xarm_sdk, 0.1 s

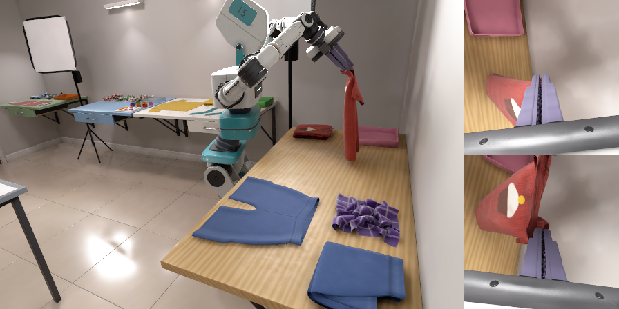R 541 -189 1216, 66 27 -70, 74 -14 65, 2. L 568 -36 1213, 66 2 -75, 74 -14 66, 3. Base. Camera 415 -1455 1369, -27 89 -38, 96 26 -8
right.set_servo_cartesian([540.9, -188.7, 1216.2, 136.9, -17.1, 94.6])
right.set_gripper_position(16)
left.set_servo_cartesian([568.0, -35.8, 1213.2, 138.8, -5.9, 84.6])
left.set_gripper_position(20)
base.move(0.0, 0.0, 0.0)

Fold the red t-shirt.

right.set_servo_cartesian([549.4, -187.9, 1215.1, 136.1, -16.3, 98.3])
right.set_gripper_position(0)
left.set_servo_cartesian([566.9, -34.5, 1211.1, 138.1, -5.8, 88.2])
left.set_gripper_position(36)
base.move(0.0, 0.2, 0.0)
